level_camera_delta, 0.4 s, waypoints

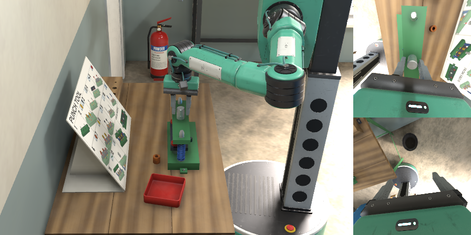R 36 626 2007, 0 100 0, 14 0 99, 110. L 29 809 1327, 1 100 0, -99 1 12, 36. Base. Camera 962, 1 53 85, 100 -2 0

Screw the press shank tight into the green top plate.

R500500500 L500500500500488500464 B500500500
